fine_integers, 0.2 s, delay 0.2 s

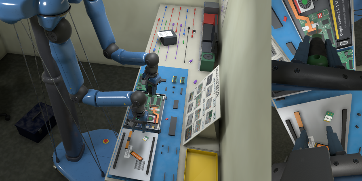R 434 -248 111, 0 0 -100, 100 -1 0, 44. L 460 -3 167, 0 0 -100, -87 48 0, 33. Base. Camera 618 -1194 1259, -15 73 -67, 98 19 -1
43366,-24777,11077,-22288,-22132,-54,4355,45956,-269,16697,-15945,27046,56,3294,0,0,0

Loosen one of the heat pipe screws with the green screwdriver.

43420,-24780,11052,-22284,-22128,-47,4355,45788,-227,16372,-26708,16552,-11,2399,-2,-14,-2
